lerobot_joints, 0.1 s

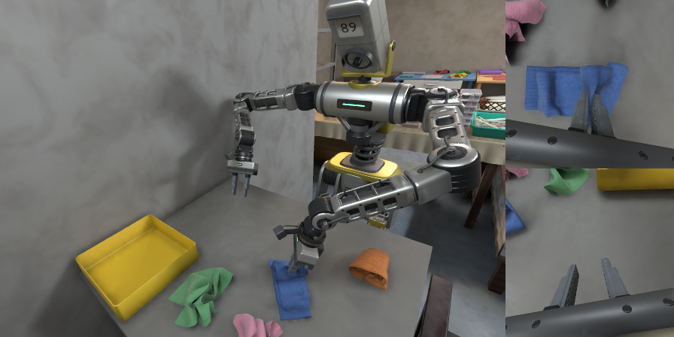R joints 66 76 -86 124 56 -52 38, 429 -274 135, 47 16 -86, 33 -94 0, 36. L joints 79 21 -105 72 90 -49 -2, 538 43 64, 16 -31 -94, -81 -59 5, 7. Torso joints 448. Base. Camera 943 330 637, -63 -63 -45, -68 73 -8
{"right_j1.pos": 65.6, "right_j2.pos": 76.4, "right_j3.pos": -86.0, "right_j4.pos": 123.7, "right_j5.pos": 55.5, "right_j6.pos": -51.7, "right_j7.pos": 38.0, "right_grip.pos": 32, "left_j1.pos": 79.2, "left_j2.pos": 21.1, "left_j3.pos": -105.0, "left_j4.pos": 72.5, "left_j5.pos": 89.7, "left_j6.pos": -48.9, "left_j7.pos": -2.1, "left_grip.pos": 6, "t1.pos": 448.2, "forward.pos": 0.0, "left.pos": 0.0, "turn_left.pos": 0.0}

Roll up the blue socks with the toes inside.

{"right_j1.pos": 66.0, "right_j2.pos": 75.2, "right_j3.pos": -86.2, "right_j4.pos": 123.3, "right_j5.pos": 58.6, "right_j6.pos": -50.4, "right_j7.pos": 31.0, "right_grip.pos": 32, "left_j1.pos": 81.0, "left_j2.pos": 22.2, "left_j3.pos": -105.5, "left_j4.pos": 76.7, "left_j5.pos": 86.9, "left_j6.pos": -49.5, "left_j7.pos": 0.0, "left_grip.pos": 5, "t1.pos": 448.5, "forward.pos": 0.0, "left.pos": 0.0, "turn_left.pos": 0.0}
